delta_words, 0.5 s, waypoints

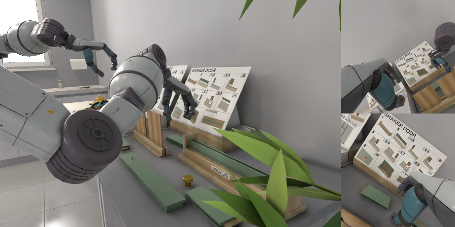R 22 198 886, 0 100 -1, 86 1 51, 64, tips 21 16 153, 30 100 154, 6 100 155. L -280 6 1016, 37 90 21, -80 43 -42, 40, tips 21 -28 153, 30 -88 155, 6 -88 154. Base. Camera 342, -1 21 98, 100 4 0

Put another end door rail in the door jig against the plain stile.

R left 4 down 87 away 84 tipaway 1 ccw 1 close 1t500500500i500500500 L right 0 tipaway 0t500500500i500500500m500500500 B500500500
